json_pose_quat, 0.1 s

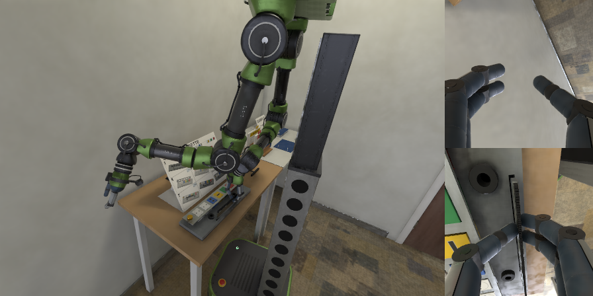R 163 54 858, -10 16 -98, -98 18 12, 0, tips 0 -8 144, 12 9 146, -12 8 146. L 533 454 1006, 47 17 -87, -64 74 -20, 34, tips 0 26 146, 12 -25 147, -12 -25 146. Base. Camera -80 851 1568, 34 -82 -46, -91 -41 6
{"right": {"position": [0.163, 0.054, 0.858], "rotation": [0.014, -0.635, 0.767, 0.092], "gripper": 0.000, "thumb": [0.000, -0.008, 0.144], "index": [0.012, 0.009, 0.146], "middle": [-0.012, 0.008, 0.146]}, "left": {"position": [0.533, 0.454, 1.006], "rotation": [0.256, -0.358, 0.898, -0.009], "gripper": 0.034, "thumb": [0.000, 0.026, 0.146], "index": [0.012, -0.025, 0.147], "middle": [-0.012, -0.025, 0.146]}, "base": [0.000, 0.000, 0.000]}

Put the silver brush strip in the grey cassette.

{"right": {"position": [0.164, 0.054, 0.857], "rotation": [0.021, -0.637, 0.764, 0.097], "thumb": [0.000, 0.014, 0.132], "index": [0.012, -0.011, 0.135], "middle": [-0.012, -0.013, 0.135]}, "left": {"thumb": [0.000, 0.027, 0.145], "index": [0.012, -0.024, 0.147], "middle": [-0.012, -0.024, 0.146]}}
